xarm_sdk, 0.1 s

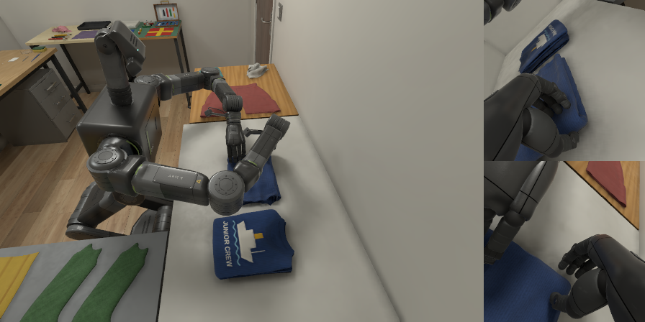R 538 15 37, 0 -13 -99, -1 99 -13, 35, tips 15 22 124, 21 72 126, 4 72 126, -12 73 122, -27 74 110. L 395 13 37, 0 -18 -98, 0 98 -18, 35, tips 14 -22 124, 21 -72 125, 4 -72 126, -12 -72 121, -28 -74 109. Base. Camera 403 -666 709, 3 70 -72, 100 -7 -2
right.set_servo_cartesian([537.5, 15.0, 36.7, -172.8, 0.0, -179.6])
right.set_gripper_position(313)
right.move_thumb(14.5, 22.1, 124.2)
right.move_index(21.0, 72.4, 125.7)
right.move_middle(3.9, 72.5, 125.5)
right.move_ring(-12.4, 72.9, 121.8)
right.move_little(-27.2, 74.3, 109.6)
left.set_servo_cartesian([395.0, 12.6, 37.2, -169.9, 0.2, -179.8])
left.set_gripper_position(313)
left.move_thumb(14.5, -21.7, 124.2)
left.move_index(21.4, -71.9, 125.5)
left.move_middle(3.7, -72.1, 125.5)
left.move_ring(-12.3, -72.5, 121.4)
left.move_little(-27.7, -74.4, 109.2)
base.move(0.0, 0.0, 0.0)

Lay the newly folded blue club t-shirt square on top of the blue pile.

right.set_servo_cartesian([537.6, 15.0, 24.6, -172.8, -0.1, -179.7])
right.set_gripper_position(316)
right.move_thumb(14.7, 22.5, 124.2)
right.move_index(21.0, 72.0, 125.7)
right.move_middle(4.0, 72.1, 125.5)
right.move_ring(-12.3, 72.6, 121.7)
right.move_little(-27.0, 73.7, 109.6)
left.set_servo_cartesian([396.4, 12.3, 25.1, -169.8, 0.2, -179.8])
left.set_gripper_position(311)
left.move_thumb(14.7, -22.1, 124.2)
left.move_index(21.4, -71.6, 125.5)
left.move_middle(3.7, -71.7, 125.5)
left.move_ring(-12.2, -72.1, 121.6)
left.move_little(-27.6, -73.8, 109.1)
base.move(-0.2, 0.0, 0.0)
